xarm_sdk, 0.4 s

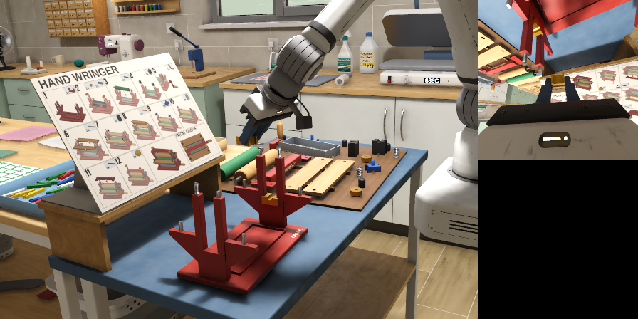R 462 373 236, 64 -13 -76, 22 97 2, 25. Base. Camera -148 1259 528, 56 -77 -30, -82 -57 -6
arm.set_servo_cartesian([462.0, 373.0, 236.3, 178.8, 40.5, 166.3])
arm.set_gripper_position(190)
base.move(0.0, 0.0, 0.0)

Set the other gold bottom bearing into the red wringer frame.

arm.set_servo_cartesian([433.3, 497.7, 258.2, 180.0, 41.9, 182.7])
arm.set_gripper_position(0)
